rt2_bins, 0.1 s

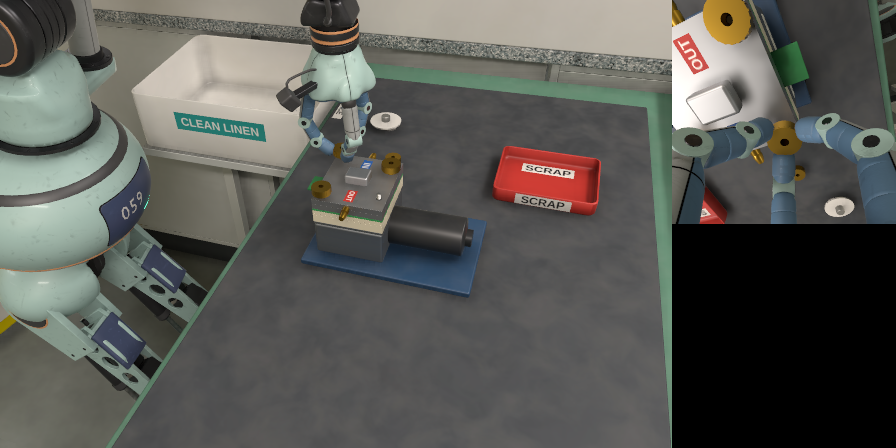R 418 4 137, 1 0 -100, -53 85 0, 19, tips 0 -17 145, 16 9 145, -15 9 146. Base. Camera 595 -674 603, -21 73 -66, 97 23 -6

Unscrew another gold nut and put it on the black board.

0 128 128 128 128 128 171 247 128 128 128 128 128 128 128 128 128 128 128 128
